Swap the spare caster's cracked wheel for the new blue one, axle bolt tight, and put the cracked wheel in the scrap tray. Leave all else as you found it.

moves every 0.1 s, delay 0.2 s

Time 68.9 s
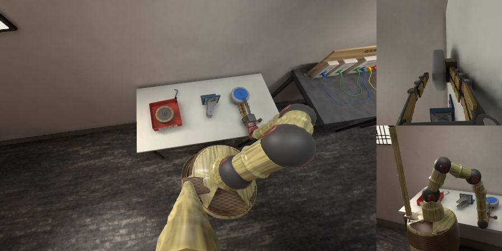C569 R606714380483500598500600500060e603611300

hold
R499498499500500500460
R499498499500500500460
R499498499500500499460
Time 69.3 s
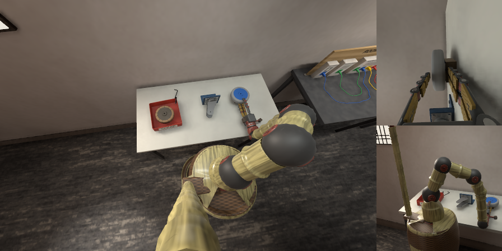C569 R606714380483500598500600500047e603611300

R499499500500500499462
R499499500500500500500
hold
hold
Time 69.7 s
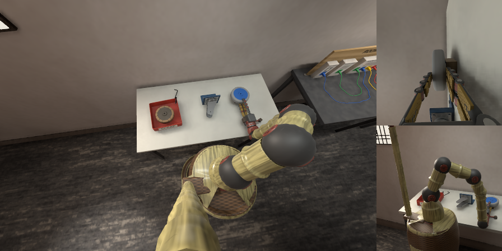C569 R606714380483500598500600500038e603611300

R499491499
R500481499
R501462494498500499500
R501449487495499499500
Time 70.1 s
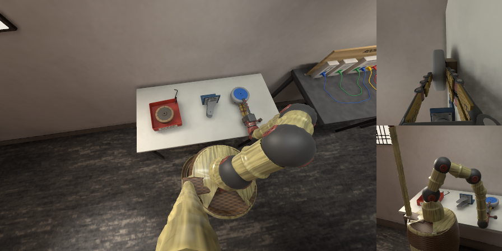C569 R605713380483501599500600499038e603610300

R496443474494496498500
R490449462494493498500
R482466450497488499500
R476482443499485500500
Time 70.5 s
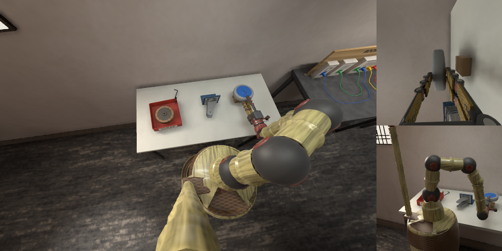C569 R605695373480512597503599489038e598589291

R471495439501483501500
R469499439502482501500
R467500438502481501500
R468501438502482501500
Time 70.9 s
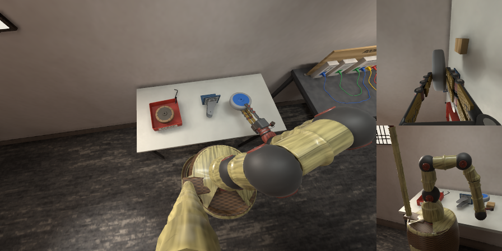C569 R595689351461516591506599485038e598577278

R469505441502483501500
R470513446503484502500
R477525460505487504500
R484536474506492506500
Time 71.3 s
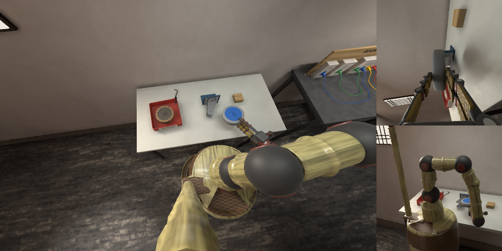C569 R583691327440515578509599488038e602578268

R488542490507496506500
R489540501506499505500
R485531511505500504500
R481520516503501503500
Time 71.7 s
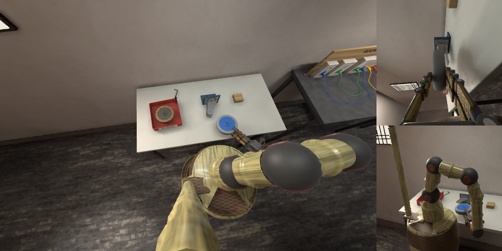C569 R577705319431505572504600497038e613595266

R478508518
R479501519501500501500
R479497519
R481497518
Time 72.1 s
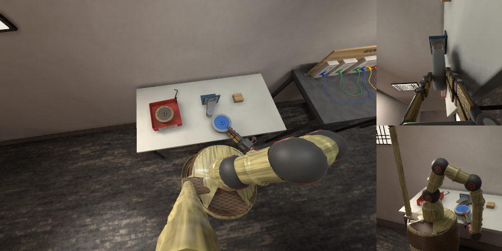C569 R570714325431501573501600499038e615608273

R484497514
R489497510
R494497504
hold
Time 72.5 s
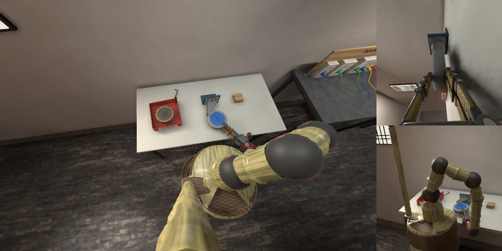C569 R564714332431502572501600499038e612608281

hold
hold
R499498500502500502500e507504505
Re507503505
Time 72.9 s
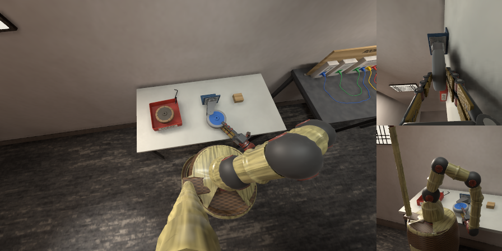C569 R563713333431501572501600499038e611608282

hold
hold
R497497499
R496497501
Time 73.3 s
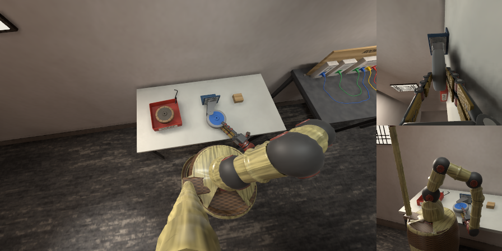C569 R563714333431500572500600500038e612610283

R495498503
R495499504
R495499503
R495498503502500501500
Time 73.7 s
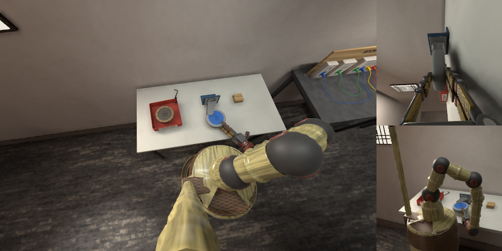C569 R562714334431500573500600500038e612610284

R495497503
R495497503
R495498503
R495498503
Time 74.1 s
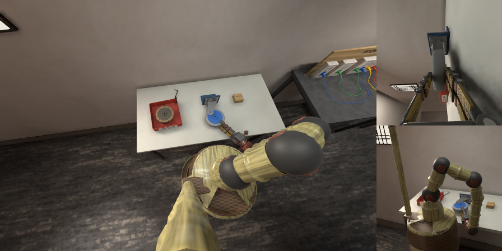C569 R560714336431500573500600501038e611611287

R495498503
R495497503
R494497503
R494498503
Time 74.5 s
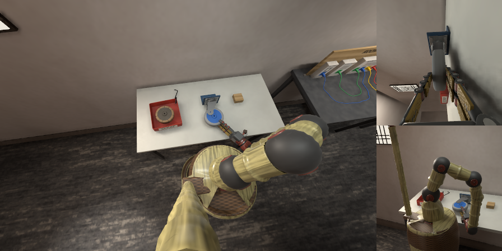C569 R559715337431499573500600501038e609611289

R495498503
R496498503
R495497504
R495497504
